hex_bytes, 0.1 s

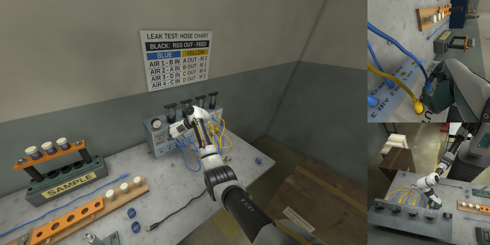R -62 508 607, -39 70 60, -76 13 -64, 5, tips 23 33 107, 18 60 110, 6 45 62, -10 43 56, -22 41 51. Base. Head -22 33. Camera 1499, 0 56 83, 100 -1 0

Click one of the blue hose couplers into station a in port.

8018027FA800800800DE37EC7D68087F982D7F58007F98208017F281B800800800800800800800800
